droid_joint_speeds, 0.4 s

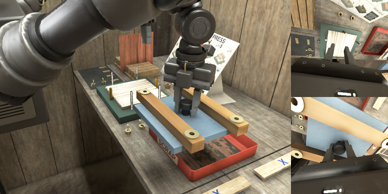R joints 138 46 -130 122 -71 25 126, 439 -348 174, 0 0 -100, 54 -84 0, 33. L joints 120 17 -114 77 -71 37 150, 602 145 208, 0 -20 -98, -4 -98 20, 31. Torso joints 678. Base. Camera 95 -754 488, 43 77 -47, 87 -49 0

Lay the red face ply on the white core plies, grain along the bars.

[-0.21, -0.35, 0.16, -0.07, 0.17, -0.03, 0.34, 1.00, 0.17, 0.04, -0.67, -0.44, -0.10, 0.30, -0.76, 0.72, -0.003, 0.000, 0.000, 0.000]
